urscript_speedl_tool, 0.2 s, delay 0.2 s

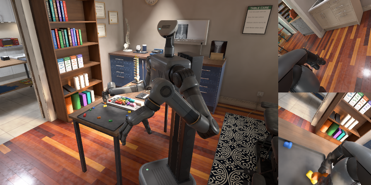R -348 766 1564, -2 100 0, -62 -2 78, 0, tips 16 36 123, 24 57 125, 6 44 64, -13 42 57. L -16 434 575, 0 100 0, 95 0 32, 96, tips 17 13 122, 29 -106 123, 6 -107 125, -18 -107 121. Base. Camera 833, 0 39 92, 100 1 0

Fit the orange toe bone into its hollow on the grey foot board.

speedl(in_tool([-0.100, 0.084, 0.004, -0.04, -0.04, 1.40]), a=5) # right
rq_move(255) # right
set_thumb([0.000, 0.000, 0.000]) # right
set_index([0.000, 0.000, 0.000]) # right
set_middle([0.000, 0.000, 0.000]) # right
set_ring([0.000, 0.000, 0.000]) # right
speedl(in_tool([0.000, 0.000, 0.000, 0.00, 0.00, 0.00]), a=5) # left
rq_move(0) # left
set_thumb([0.000, 0.000, 0.000]) # left
set_index([0.000, 0.000, 0.000]) # left
set_middle([0.000, 0.000, 0.000]) # left
set_ring([0.000, 0.000, 0.000]) # left
set_base([0.000, 0.000, 0.00])
